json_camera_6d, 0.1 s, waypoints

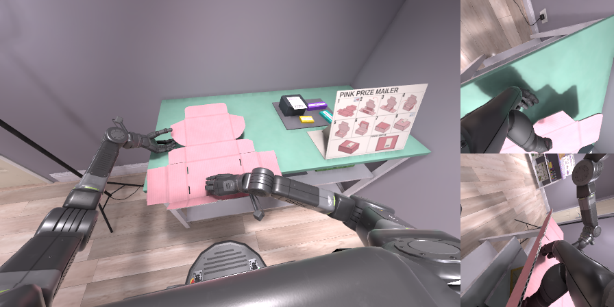R -30 138 635, -11 11 99, -98 15 -13, 96, tips 16 -11 122, 22 105 125, 4 107 126, -13 107 122, -28 104 102. L -281 -83 728, 87 -34 37, 19 -46 -87, 76, tips 15 -2 125, 21 -92 126, 4 -94 125, -12 -93 122, -27 -94 107. Base. Head -10 50. Camera 1390, 1 -62 -79
{"right": {"position": [-0.030, 0.138, 0.635], "rotation": [0.159, 0.983, -0.096, -0.981, 0.146, -0.128], "gripper": 0.096, "thumb": [0.016, -0.011, 0.122], "index": [0.022, 0.105, 0.125], "middle": [0.004, 0.107, 0.126], "ring": [-0.013, 0.107, 0.122], "little": [-0.028, 0.104, 0.102]}, "left": {"position": [-0.281, -0.083, 0.728], "rotation": [-0.466, -0.818, 0.338, 0.185, -0.464, -0.866], "gripper": 0.076, "thumb": [0.015, -0.002, 0.125], "index": [0.021, -0.092, 0.126], "middle": [0.004, -0.094, 0.125], "ring": [-0.012, -0.093, 0.122], "little": [-0.027, -0.094, 0.107]}, "base": [0.000, 0.000, 0.000], "head": [-0.174, 0.874]}

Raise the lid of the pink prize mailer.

{"right": {"position": [-0.030, 0.125, 0.626], "rotation": [0.159, 0.981, -0.112, -0.981, 0.144, -0.130], "gripper": 0.096, "thumb": [0.018, -0.007, 0.123], "index": [0.022, 0.106, 0.124], "middle": [0.004, 0.107, 0.126], "ring": [-0.013, 0.107, 0.122], "little": [-0.028, 0.104, 0.102]}, "left": {"position": [-0.232, -0.090, 0.727], "rotation": [-0.456, -0.842, 0.288, 0.157, -0.394, -0.906], "gripper": 0.076, "thumb": [0.015, -0.002, 0.125], "index": [0.021, -0.092, 0.126], "middle": [0.004, -0.093, 0.125], "ring": [-0.012, -0.093, 0.122], "little": [-0.028, -0.095, 0.107]}, "base": [0.000, 0.000, 0.000], "head": [-0.162, 0.869]}
